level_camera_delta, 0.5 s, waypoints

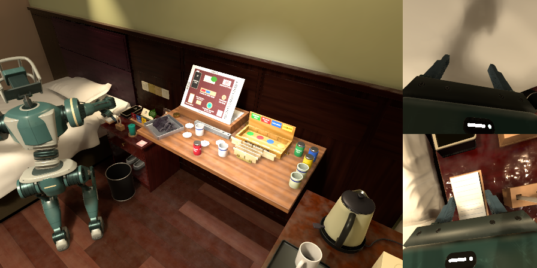R -794 1203 1959, 27 90 34, 79 0 -61, 68. L -1582 1081 1597, -16 91 39, 93 0 38, 90. Base. Camera 1239, 0 57 82, 100 0 0

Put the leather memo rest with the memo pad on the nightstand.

R501537501500500500493 L500500500
